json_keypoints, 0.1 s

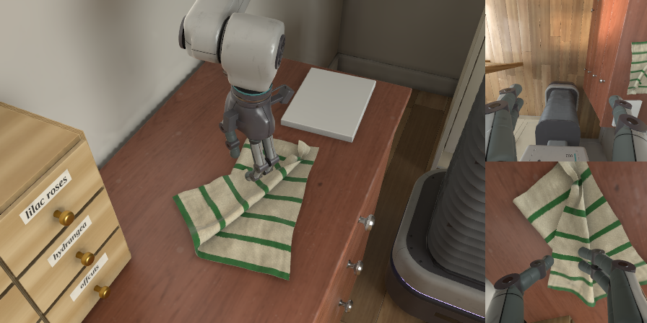R 564 -507 67, -2 -12 -99, 40 91 -12, 36, tips 0 -27 145, 12 26 146, -12 26 147. L 565 -35 358, 0 0 -100, 0 -100 0, 126, tips 0 75 145, 12 -74 147, -12 -74 147. Camera 1054 -234 634, -61 -35 -71, -45 89 -4
{"right": {"points": [566.6, -492.9, 186.6, 553.1, -532.5, 70.7, 575.6, -481.5, 64.2], "thumb": [0.0, -27.3, 145.3], "index": [11.5, 26.1, 146.4], "middle": [-11.5, 26.0, 146.6]}, "left": {"points": [565.1, -35.3, 477.7, 564.9, -108.1, 357.5, 564.7, 38.0, 357.8], "thumb": [0.0, 75.1, 145.4], "index": [11.5, -74.0, 146.6], "middle": [-11.5, -74.0, 146.6]}}

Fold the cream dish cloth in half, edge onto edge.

{"right": {"points": [585.0, -518.2, 181.0, 568.5, -550.4, 63.2, 597.6, -502.9, 59.4], "thumb": [0.0, -27.4, 145.3], "index": [11.5, 26.2, 146.3], "middle": [-11.5, 26.1, 146.6]}, "left": {"points": [564.9, -35.4, 477.7, 564.8, -108.3, 357.6, 564.6, 37.8, 357.8]}}
